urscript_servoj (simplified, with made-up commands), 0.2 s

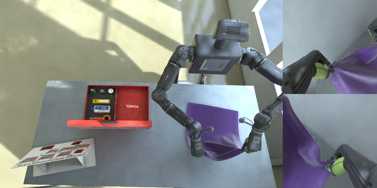R joints 70 29 -69 81 45 -59 42, 647 -94 956, 13 10 -99, 97 21 15, 0, tips 14 36 123, 17 51 126, 6 45 63, -10 43 56, -22 42 51. L joints 102 43 -101 95 58 -50 55, 627 160 1056, 24 -5 -97, -95 20 -24, 0, tips 15 -38 125, 16 -54 126, 7 -45 63, -10 -43 56, -22 -42 51. Torso joints 433. Base. Camera 812 -476 2278, -40 0 -92, -3 100 2
right: servoj([1.2209, 0.4982, -1.1984, 1.4176, 0.7909, -1.0358, 0.7394])
right: rq_move(255)
right: set_thumb([0.014, 0.036, 0.123])
right: set_index([0.017, 0.051, 0.126])
right: set_middle([0.006, 0.045, 0.063])
right: set_ring([-0.010, 0.043, 0.056])
right: set_little([-0.022, 0.042, 0.051])
left: servoj([1.7736, 0.7463, -1.7612, 1.6555, 1.0202, -0.8693, 0.9613])
left: rq_move(255)
left: set_thumb([0.015, -0.038, 0.125])
left: set_index([0.016, -0.054, 0.126])
left: set_middle([0.007, -0.045, 0.063])
left: set_ring([-0.010, -0.043, 0.056])
left: set_little([-0.022, -0.042, 0.051])
set_torso([0.433])
set_base([0.000, 0.000, 0.0000])

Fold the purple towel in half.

right: servoj([1.2293, 0.5144, -1.1921, 1.4435, 0.8136, -1.0473, 0.7224])
right: rq_move(253)
right: set_thumb([0.019, 0.067, 0.108])
right: set_index([0.024, 0.017, 0.105])
right: set_middle([0.006, 0.045, 0.062])
right: set_ring([-0.010, 0.042, 0.056])
left: servoj([1.7811, 0.7555, -1.7576, 1.6665, 1.0338, -0.8715, 0.9477])
left: set_thumb([0.020, -0.076, 0.106])
left: set_index([0.024, -0.018, 0.105])
left: set_little([-0.021, -0.041, 0.052])
